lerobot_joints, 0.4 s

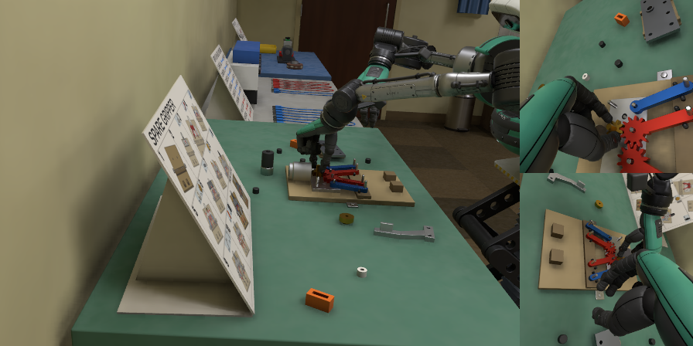R joints 103 52 -78 121 92 -65 9, 451 -50 131, 0 -1 -100, 49 87 -1, 22, tips 15 29 124, 24 65 125, 6 65 125, -10 41 66, -22 39 60. L joints 121 38 -119 88 123 -38 -25, 592 74 45, -1 -3 -100, -51 86 -2, 6, tips 16 -32 124, 15 -62 126, 7 -44 67, -10 -41 60, -22 -40 54. Torso joints 180. Base. Camera 746 1239 446, -1 -94 -35, -100 -1 5
{"right_j1.pos": 103.1, "right_j2.pos": 52.4, "right_j3.pos": -77.8, "right_j4.pos": 120.6, "right_j5.pos": 91.6, "right_j6.pos": -65.1, "right_j7.pos": 9.0, "right_grip.pos": 22, "right_thumb_x.pos": 14.6, "right_thumb_y.pos": 28.5, "right_thumb_z.pos": 124.4, "right_index_x.pos": 23.8, "right_index_y.pos": 64.8, "right_index_z.pos": 125.2, "right_middle_x.pos": 6.4, "right_middle_y.pos": 65.5, "right_middle_z.pos": 125.5, "right_ring_x.pos": -10.3, "right_ring_y.pos": 40.5, "right_ring_z.pos": 66.2, "right_little_x.pos": -21.7, "right_little_y.pos": 38.6, "right_little_z.pos": 59.8, "left_j1.pos": 120.9, "left_j2.pos": 38.0, "left_j3.pos": -118.7, "left_j4.pos": 88.2, "left_j5.pos": 123.2, "left_j6.pos": -38.5, "left_j7.pos": -24.8, "left_grip.pos": 6, "left_thumb_x.pos": 15.7, "left_thumb_y.pos": -32.2, "left_thumb_z.pos": 124.1, "left_index_x.pos": 15.4, "left_index_y.pos": -61.8, "left_index_z.pos": 125.6, "left_middle_x.pos": 6.6, "left_middle_y.pos": -43.6, "left_middle_z.pos": 66.8, "left_ring_x.pos": -9.7, "left_ring_y.pos": -41.4, "left_ring_z.pos": 59.5, "left_little_x.pos": -21.8, "left_little_y.pos": -40.1, "left_little_z.pos": 54.5, "t1.pos": 179.7, "forward.pos": 0.0, "left.pos": 0.0, "turn_left.pos": 0.0}

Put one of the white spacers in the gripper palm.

{"right_j1.pos": 103.1, "right_j2.pos": 52.4, "right_j3.pos": -77.7, "right_j4.pos": 120.6, "right_j5.pos": 91.6, "right_j6.pos": -65.1, "right_j7.pos": 9.0, "right_grip.pos": 23, "right_thumb_x.pos": 14.5, "right_thumb_y.pos": 28.2, "right_thumb_z.pos": 124.4, "right_index_x.pos": 23.8, "right_index_y.pos": 64.8, "right_index_z.pos": 125.2, "right_middle_x.pos": 6.4, "right_middle_y.pos": 65.6, "right_middle_z.pos": 125.0, "right_ring_x.pos": -10.4, "right_ring_y.pos": 40.6, "right_ring_z.pos": 66.3, "right_little_x.pos": -21.4, "right_little_y.pos": 38.6, "right_little_z.pos": 59.8, "left_j1.pos": 121.3, "left_j2.pos": 38.0, "left_j3.pos": -118.4, "left_j4.pos": 88.2, "left_j5.pos": 123.3, "left_j6.pos": -39.0, "left_j7.pos": -24.6, "left_grip.pos": 6, "left_thumb_x.pos": 14.7, "left_thumb_y.pos": -32.2, "left_thumb_z.pos": 124.1, "left_index_x.pos": 15.0, "left_index_y.pos": -60.9, "left_index_z.pos": 125.6, "left_middle_x.pos": 6.7, "left_middle_y.pos": -43.0, "left_middle_z.pos": 72.8, "left_ring_x.pos": -9.6, "left_ring_y.pos": -40.3, "left_ring_z.pos": 65.0, "left_little_x.pos": -20.9, "left_little_y.pos": -38.2, "left_little_z.pos": 58.3, "t1.pos": 179.7, "forward.pos": -0.2, "left.pos": -0.1, "turn_left.pos": 0.0}
